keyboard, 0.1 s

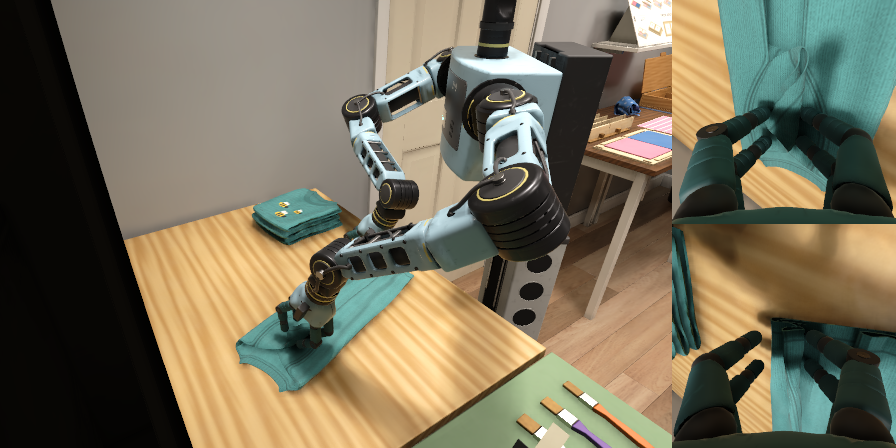R 65 620 919, -33 91 26, 72 42 -55, 45, tips 18 -31 131, 19 31 131, -19 31 131, -19 -31 131. L -72 616 652, -33 91 26, 72 42 -55, 31, tips 19 25 130, 19 -22 130, -19 -22 130, -19 22 130. Base. Camera 651, 0 50 87, 100 0 0

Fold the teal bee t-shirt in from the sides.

R> middle 0 -1 -1 L> r1 z14
